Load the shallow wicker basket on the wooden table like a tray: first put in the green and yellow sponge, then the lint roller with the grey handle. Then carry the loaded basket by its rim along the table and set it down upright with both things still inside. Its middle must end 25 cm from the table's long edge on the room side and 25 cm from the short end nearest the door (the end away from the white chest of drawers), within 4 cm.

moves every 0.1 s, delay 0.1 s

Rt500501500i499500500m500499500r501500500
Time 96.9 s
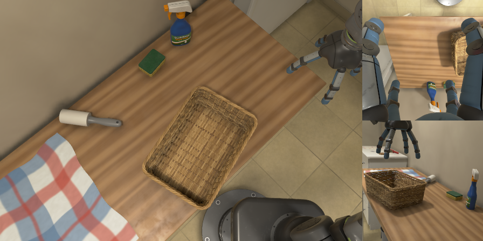C573 R601679346500600500400500502150t500414647i586500647m500586647r414500647e635639264

Rt500503500i497500500m500495501r503500500
Rt500524507m500488504
Rt500530507i497500500m500487503r503500500
Rt500530505i496500500m500489502r504500500
Rt500534500i495500500m500492501r505500500
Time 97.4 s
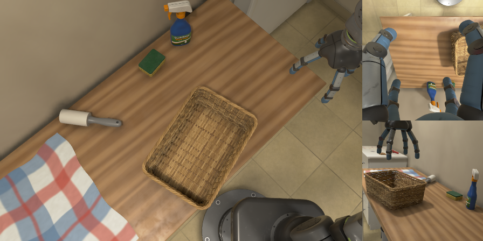C573 R601679346500600500400500502120t500438653i582500647m500574650r418500647e635639264

Rt500536494i495500500m500493500r505500500
Rt500535490i494500500m500493500r506500500
Rt500534484i494500500m500494499r506500500
Rt500531480i494500500m500494500r506500500
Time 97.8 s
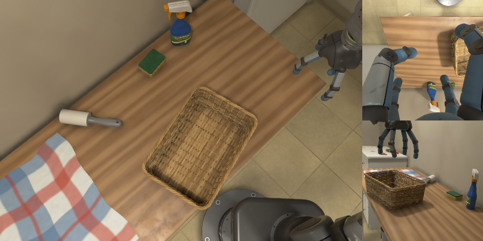C573 R601679346500600500400500502069t500480647i575500647m500566650r425500647e635639264

Rt500527476i494500499m500494499r506500499
Rt500522479i494500500m500494499r506500500
Rt500517483m500494499
Rt500514487m500494498
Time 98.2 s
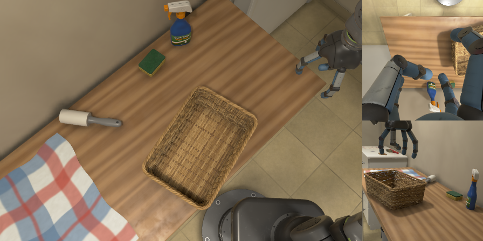C573 R601679346500600500400500502032t500511623i568500647m500559649r432500647e635639264

Rt500512488m500495498
Rm500495499
Rt500503491m500497499e494496497
Re489492494
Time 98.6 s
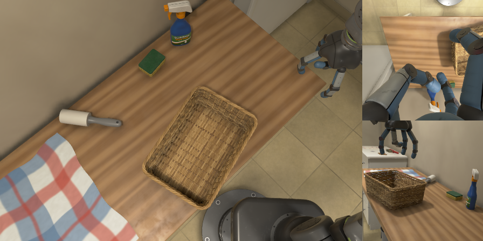C573 R601679346500600500400500502009t500527608i566500647m500553647r434500647e635639264

Re485489492
R495501499501500499500t500500497
R486503497504501498500
R471507494508502496500
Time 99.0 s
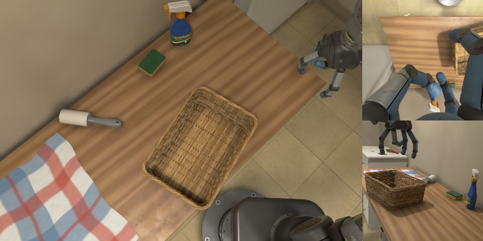C573 R600679346500600501400500502007t500528601i566500647m500550647r434500647e631636261

R456510490513504494500e481484474
R444513488516505493500t500500501
R437516487517505492500
R434518489518505492500
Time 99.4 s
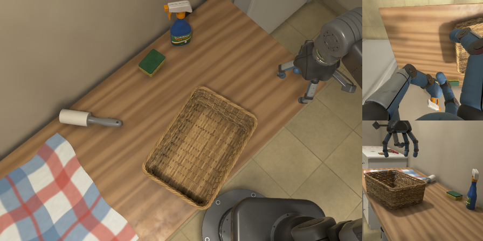C573 R586683342507599515400506507006t500528600i566500647m500550647r434500647e625631254

R433520493518505492500
R437520497517505492500t500500498e447489486
R443518502515505493500
R449516506513504495500
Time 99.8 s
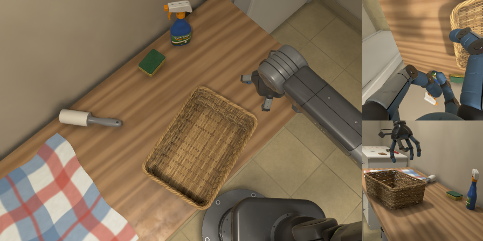C573 R564689340518592535402514515006t500528600i566500647m500550647r434500647e610626246

R460514507508503498500
R472510507504502502500e452503489
R482507507501502505500t500500501e473504498
R485506507499501506500e487503504
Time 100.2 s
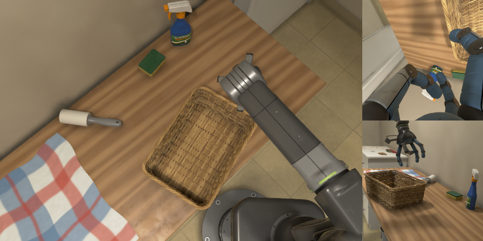C573 R551694342522588542403514520006t500528599i566500647m500551647r434500647e587625239

R485506506499501506500t500500502e492502508
R486506506498501506500e498501511
R486506506498501506500e502501513
R486505506498501506500t500500498e504501514
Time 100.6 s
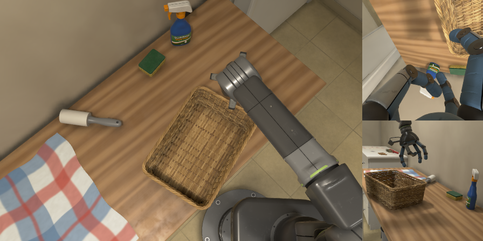C573 R546696344516590540403508522006t500528601i566500647m500551647r434500647e583626241

R486505506499501505500e504501514
R486505507499501505500e504502515
R486506508499501505500e503502515
R487507509499501505500e502502516
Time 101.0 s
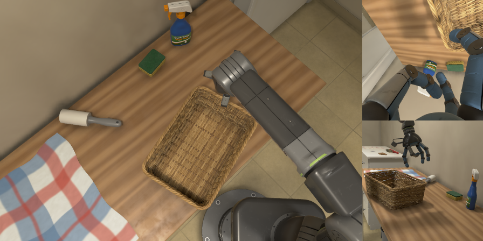C573 R541697346512591539403503523006t500528599i566500647m500551647r434500647e584626246

R487507509499501505500t500500501e502503515
R487506509499501505500e502503515
R487506508498501506500t500500502e502503515
R485507510498501506500e501504517
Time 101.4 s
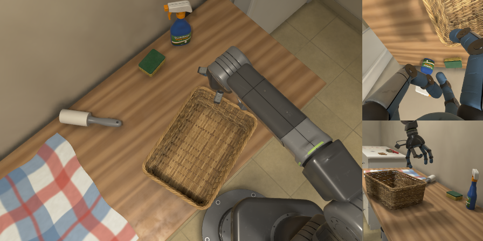C573 R537700349507593537403498524006t500528600i566500647m500550647r434500647e584627252

R476512518497502509500e500508528
R464518527497502513500t500500498e498515541
R456524534496503516500e497521551
R452525537496504517500t500499498e496526554
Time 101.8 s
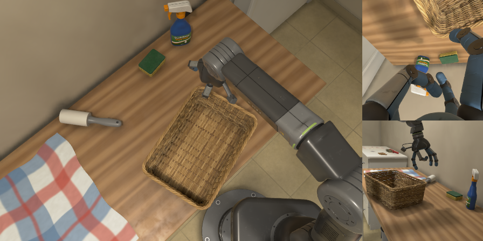C573 R527704355497594533404487527006t500528600i566500647m500551647r434500647e584630261

R451526538495504518500e494531554
R450526539496504518500e493535553
R453526537495504519500t500500501e495538549
R456527534495504519500e498540546
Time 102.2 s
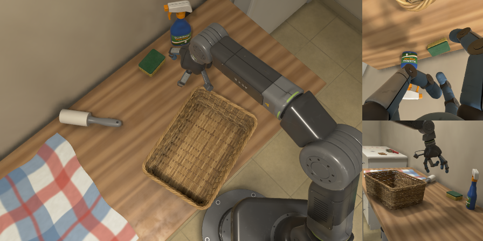C573 R509713368479594528410471533007t500527599i566500647m500551647r434500647e581640279

R459531533496504518500t500501502e498544544
R459537531497503514500t500501502e496550543
R462543529498502511500e492555540
R466546526499502508500t500500498e487555532
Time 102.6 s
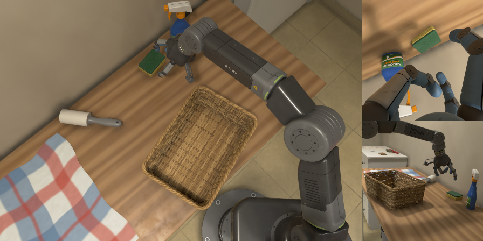C573 R496722377464590524418457538007t500528601i566500647m500551647r434500647e579655295

R474542521499501506500e487546523
R481533514500501505500t500499498e490536516
R489520508
R495510504
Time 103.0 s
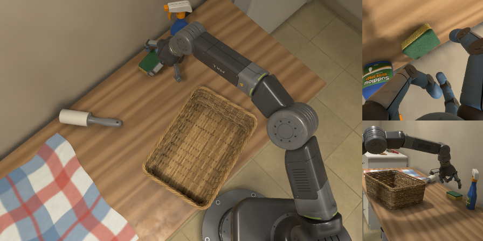C573 R485737385457587523423451540007t500528599i566500647m500551647r434500647e575672304

Rt500500501
hold
Rt500501502
hold
R498503502
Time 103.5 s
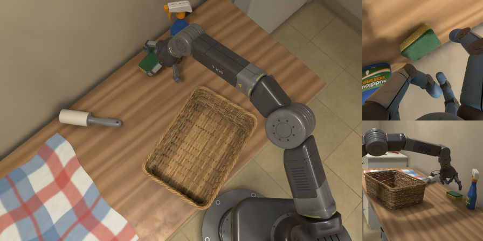C573 R484739386456587523423451540007t500528600i566500647m500551647r434500647e574675305

R494511505t500499499
R487523510t500499498
R481536514500500501500
R480542514
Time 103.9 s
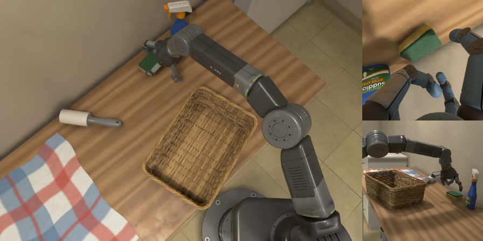C573 R483741387456587523423450540007t500528600i566500647m500551647r434500647e572678306

R486541510
R493531505t500500501
R498518502
Rt500501502
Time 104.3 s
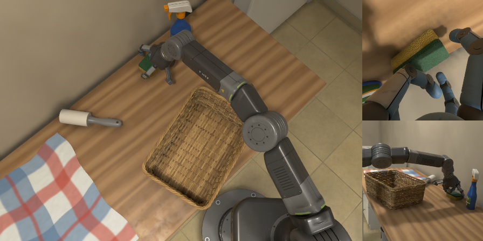C573 R477755391456587523423450541007t500527599i566500647m500551647r434500647e563693306

hold
hold
Rt500500498
Rt500499498i492500500r508500500
Ri482500500r518500500
